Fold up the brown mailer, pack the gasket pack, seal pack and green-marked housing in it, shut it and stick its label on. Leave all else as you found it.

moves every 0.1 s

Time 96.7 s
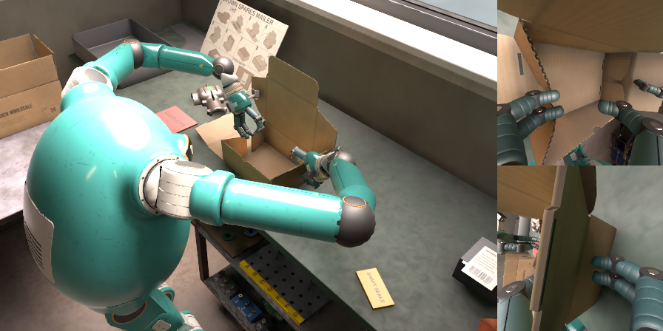C540 R539723513471566569561568461027t500478628i512523631m488523630e547660402 L506720550544577453545436438046t500532630i512466632m488471630e408671594

R499507503480509484500t500501500e504442535 Li500498500m500490502
R499509502480509484500t500499501e500448541
R501510503480510483500t500498501e498462543 Li500498500m500490502
R501513503480509483500t500497501e497476544 Li500499501
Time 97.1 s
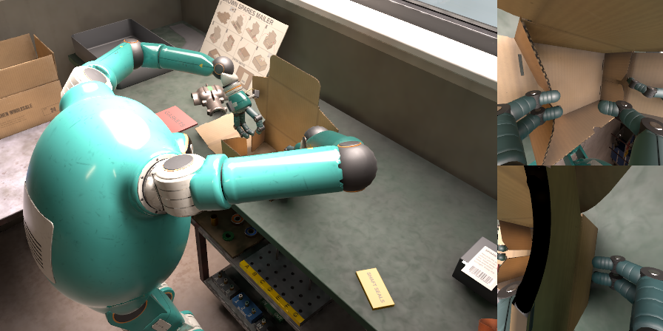C540 R539725514492585552567543440028t500478629i512523630m488523630e548640417 L506720550544577453545436437047t500532629i512466631m488470630e408671594

R501519502480509483500 Lm500490503
R501526501482509484500 Li500499501m500490503
R501537500485508486500 Li500501500
R502502502501500501500 L501501502500500500500
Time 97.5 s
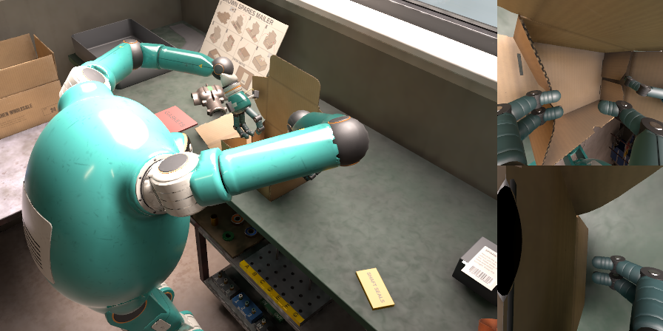C540 R539725514507593536567522429030t500476630i512523630m488523630e546634430 L506720550544576453544436438046t500532629i512467631m488470630e408671594

R503501501501500499500 Li500501500
hold
R502503501
hold
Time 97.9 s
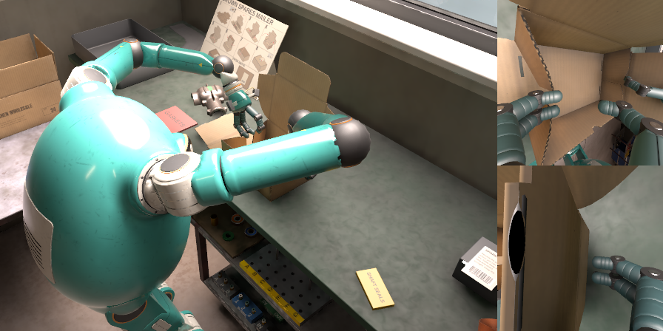C540 R539724515508593537567522429030t500476630i512523630m488523630e546634429 L507719550544576453544436437048t500532629i512469631m488465631e408671594

Lm500495502
Lm500496502
Li500500499m500497501
Lm500498501
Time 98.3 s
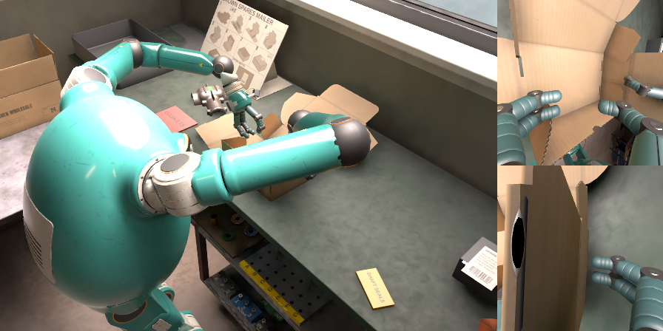C540 R539724515508593537567522429030t500476630i512523630m488523630e546634429 L507719550544576453544436437048t500532630i512469631m488466632e408671594

L500504500m500498501
Lm500499501
hold
L500497498501500502500t500504506i500491512m500487512
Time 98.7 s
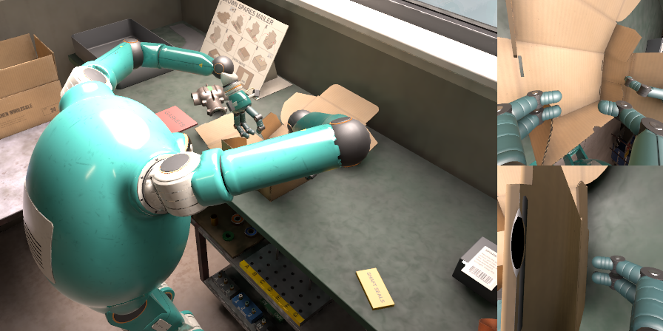C540 R539724515508593537567522429030t500476630i512523630m488523630e546634429 L507719550544576453544436437047t500532629i512469630m488467632e408671594

L501487495503500503500t500509512i500493512m500488514
L502487490509500507500t500509511m500488512
L502497485518500514500i500497504m500489507
L503509484524499518500m500492504
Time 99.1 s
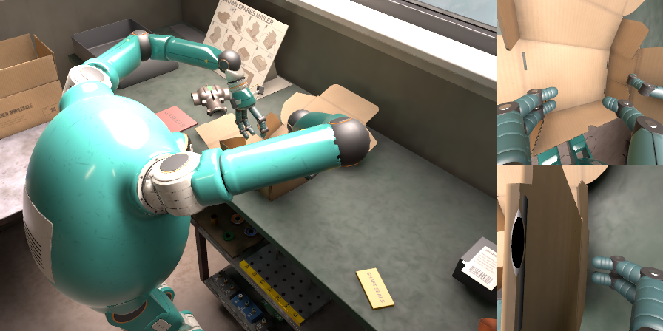C540 R539724515508593537567522429030t500476630i512523630m488523630e546634429 L507715546535587465550451429066t500541641i512460642m488456646e416664593

L503521485525499518500t500501501
L505533488523498515500t500499500i500499501m500500499
L507541492520498512500t500501500m500506497
L507543494516499509500m500507496
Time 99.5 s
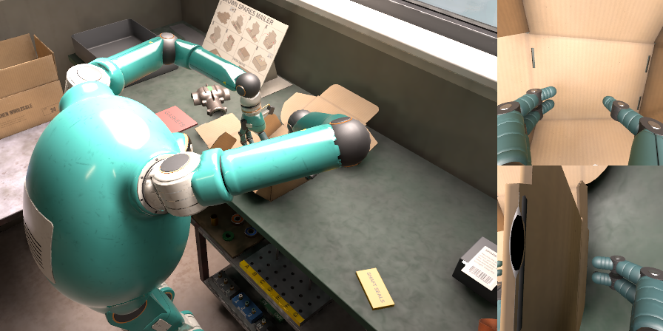C540 R539724515508593537567522429030t500476630i512523630m488523630e546634429 L508731541512599501559494420069t500542643i512458644m488455646e438662584

L506538495512499507500
R502501499500501500500 L503530497507499504500
R503495499500503501500 L501523499
R504487497500503502500 L500515500
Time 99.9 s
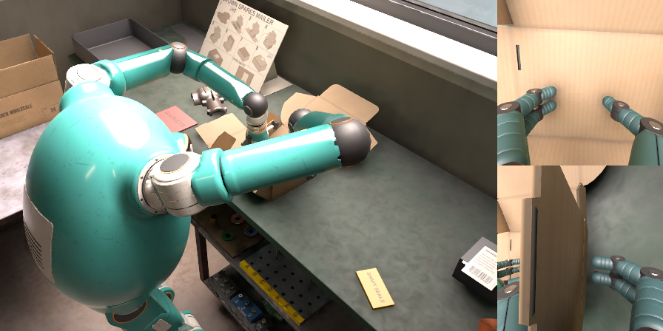C540 R539722514508593537565523428030t500476630i512523630m488523630e546634428 L510740540508599509560502420067t500541642i512458644m488457643e446666578

R506481494501501503500 L498515502m500501500
R509478490502500504500e498490478
R512477488502499505500i500499500e497490475 Lt500503502
R514477485502498505500 Lm500502502
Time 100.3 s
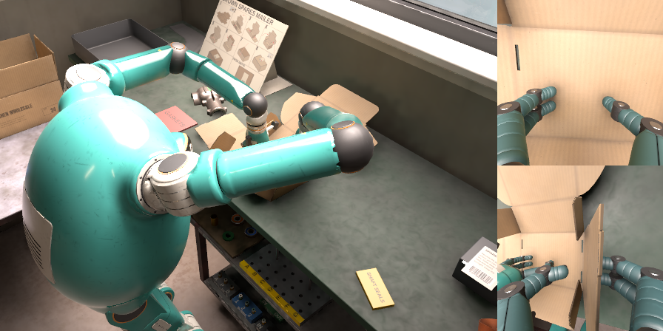C540 R542714510503592539564528428030t500476630i512524631m488523630e545630420 L510740540508599508560502420067t500541641i512458644m488457643e446667578

R516480481502499505500 Lt500504502
R520482478502499505500 Lt500504502
R524482479502499505500 Lm500502502
R521485497502499503500 Lt500504502
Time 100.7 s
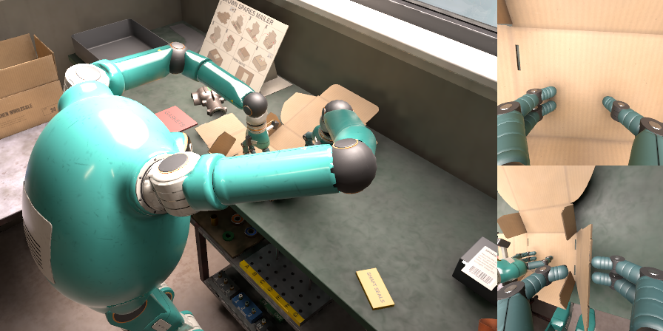C540 R551705501496591542563535430030t500476630i512523631m488523630e544630406 L510740540508599508560502420067t500541642i512458644m488457643e446666578

R514490526502499499500 Lt500505502
R509494548502499497500 Lm500503502
R508495555503500496500e504500546 Lt500505502
R509500555503501497500m500502504e502502547 Lt500504502
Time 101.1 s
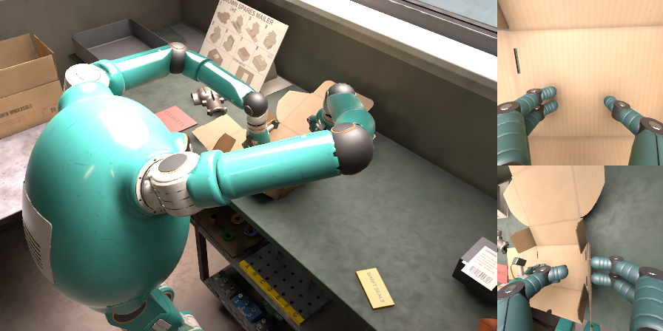C540 R555702519499589545565535432029t500476630i512522630m488522630e545630419 L511740541509599509561502421068t500544643i512458644m488460644e446666578

R510503552503500497500i500502501e500506546
R513505547i500501500 Lm500499502
R515513543
R517521541501501499500m500499499 Lt500502501
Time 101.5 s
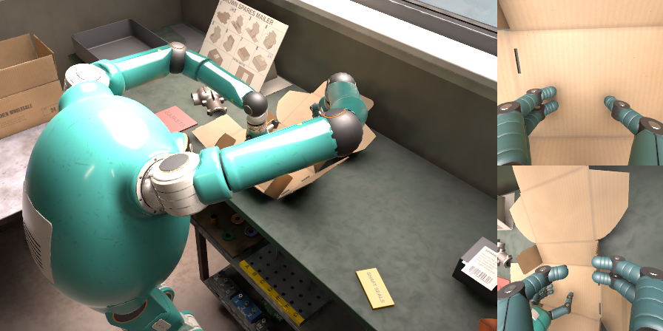C540 R560705537500588547566535433030t500476630i512523630m488523632e545636439 L511740541509599509561501421068t500544643i512458644m488460644e446666578

R519523540 Lm500498502
R516518530 Lm500497501
R508510514 Lt500502501
Lt500501501m500496501
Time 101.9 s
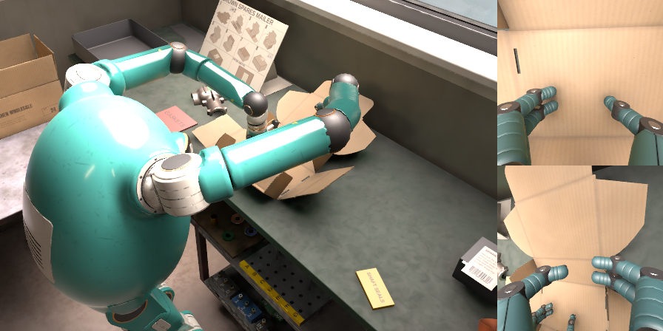C540 R565712549501588547565535433030t500476630i512523630m488523631e542644452 L511740541509599508561501421068t500544643i512458644m488460644e446666578

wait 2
Lm500496502
Lt500501501
R502501500
Lt500501500m500495501
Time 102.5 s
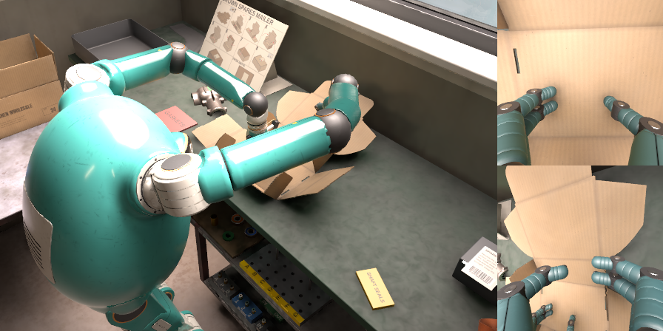C540 R566712548502588547566535433030t500476630i512523630m488523631e542644451 L511740541509599509561501421067t500543643i512458644m488459644e446666578

R502501501
Lt500501500
Lt500500501m500495502
R500502502500499500500t500496500i500504500m500505500
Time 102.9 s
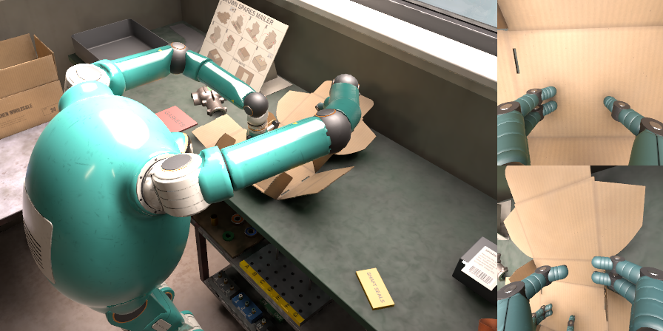C540 R566712548502588547565535433030t500476630i512523630m488523631e542644452 L511740541509599509561502421067t500543642i512458644m488459643e446666578

R501512508500496500500t500492500i500508500m500508500
R502522515500493500500 Lm500495502
R501528512500494500500m500505500 Lt500500501
R499526506501497500500
